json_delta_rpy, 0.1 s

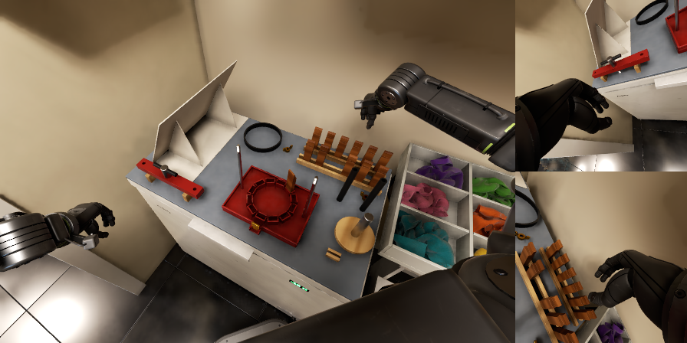R 548 -487 266, -5 -14 -99, 93 -36 1, 27, tips 13 19 105, 20 59 106, 5 59 106, -8 34 56, -18 32 50. L 452 260 193, 0 0 -100, -98 18 0, 14, tips 12 -26 104, 20 -53 105, 6 -53 106, -9 -33 56, -18 -33 50. Base. Head -17 52. Camera 125 -22 720, 58 -17 -79, -29 -96 0

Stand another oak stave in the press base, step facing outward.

{"right": {"position": {"x": -4.0, "y": 1.6, "z": -22.1}, "rotation": {"roll": 0.2, "pitch": 0.0, "yaw": -4.9}}}
